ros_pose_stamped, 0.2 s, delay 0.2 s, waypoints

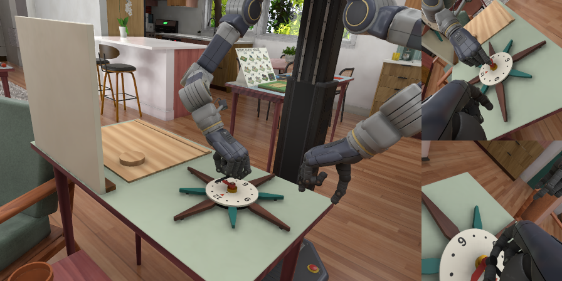R 438 73 834, -1 -1 -100, -21 98 0, 3, tips 18 33 106, 18 58 108, 6 45 63, -10 43 56, -22 41 51. L 432 302 897, 0 0 -100, -13 99 0, 35, tips 15 -12 124, 15 -81 126, 7 -44 75, -10 -40 66, -22 -39 60. Base. Camera 1006 496 1217, -70 -62 -37, -68 73 6
right_pose: {position: {x: 0.4381, y: 0.0734, z: 0.8335}, orientation: {x: 0.105, y: -0.994, z: 0.003, w: 0.004}}
right_gripper: {position: 0.0030}
right_thumb: {thumb_x: 0.0176, thumb_y: 0.0335, thumb_z: 0.1059}
right_index: {index_x: 0.0185, index_y: 0.0584, index_z: 0.1078}
right_middle: {middle_x: 0.0062, middle_y: 0.0446, middle_z: 0.0625}
right_ring: {ring_x: -0.0104, ring_y: 0.0433, ring_z: 0.0556}
right_little: {little_x: -0.0220, little_y: 0.0414, little_z: 0.0512}
left_pose: {position: {x: 0.4320, y: 0.3024, z: 0.8969}, orientation: {x: 0.063, y: -0.998, z: 0.002, w: 0.001}}
left_gripper: {position: 0.0353}
left_thumb: {thumb_x: 0.0150, thumb_y: -0.0123, thumb_z: 0.1243}
left_index: {index_x: 0.0147, index_y: -0.0814, index_z: 0.1256}
left_middle: {middle_x: 0.0065, middle_y: -0.0438, middle_z: 0.0746}
left_ring: {ring_x: -0.0099, ring_y: -0.0403, ring_z: 0.0664}
left_little: {little_x: -0.0215, little_y: -0.0391, little_z: 0.0600}
base: {forward: 0.0000, left: 0.0000, turn_left: 0.000}

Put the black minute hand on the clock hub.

right_pose: {position: {x: 0.4388, y: 0.0802, z: 0.8274}, orientation: {x: 0.103, y: -0.995, z: -0.002, w: 0.002}}
right_gripper: {position: 0.0005}
right_thumb: {thumb_x: 0.0173, thumb_y: 0.0362, thumb_z: 0.1042}
right_index: {index_x: 0.0191, index_y: 0.0543, index_z: 0.1058}
right_middle: {middle_x: 0.0063, middle_y: 0.0442, middle_z: 0.0628}
right_ring: {ring_x: -0.0102, ring_y: 0.0428, ring_z: 0.0557}
right_little: {little_x: -0.0213, little_y: 0.0406, little_z: 0.0515}
left_pose: {position: {x: 0.4318, y: 0.3011, z: 0.8968}, orientation: {x: 0.067, y: -0.998, z: 0.001, w: 0.000}}
left_gripper: {position: 0.0343}
left_thumb: {thumb_x: 0.0151, thumb_y: -0.0124, thumb_z: 0.1243}
left_index: {index_x: 0.0154, index_y: -0.0808, index_z: 0.1253}
left_middle: {middle_x: 0.0065, middle_y: -0.0438, middle_z: 0.0747}
left_ring: {ring_x: -0.0102, ring_y: -0.0407, ring_z: 0.0658}
left_little: {little_x: -0.0213, little_y: -0.0391, little_z: 0.0600}
base: {forward: -0.0004, left: -0.0001, turn_left: 0.000}
